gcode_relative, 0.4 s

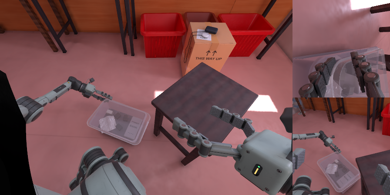R 462 -29 670, 9 91 -40, 90 -24 -36, 116. L 438 510 165, 53 -59 -61, 46 -41 79, 37. Camera 288 -62 947, 37 43 -82, 74 -67 -1

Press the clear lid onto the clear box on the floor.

T2 G91 G1 X0.0 Y0.0 Z0.0 A0.0 B0.0 C0.0 S45.4
